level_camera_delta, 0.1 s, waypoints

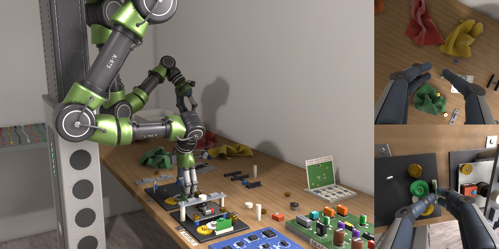R -9 486 1133, 7 99 -10, 46 -12 -88, 0, tips 0 -9 146, 12 7 147, -12 7 147. L 3 325 1677, 22 96 17, 70 -3 -71, 20, tips 0 20 146, 12 -18 147, -12 -18 147. Base. Camera 1330, 0 22 98, 100 2 0

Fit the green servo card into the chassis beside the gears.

R500501500500500500501t500498500i500502500m500502500 L500501500500500500499t500500500i500500500m500500500 B500500500
